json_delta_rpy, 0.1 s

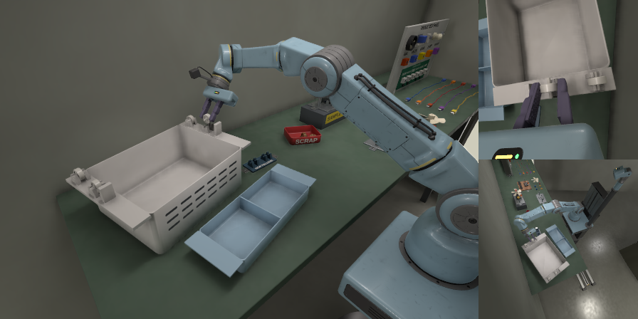R 697 226 1060, -18 67 -72, 97 25 -1, 26. Base. Camera 64 621 1387, 64 -54 -55, -64 -77 0

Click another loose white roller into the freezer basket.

{"arm": {"grip": 0.00}}
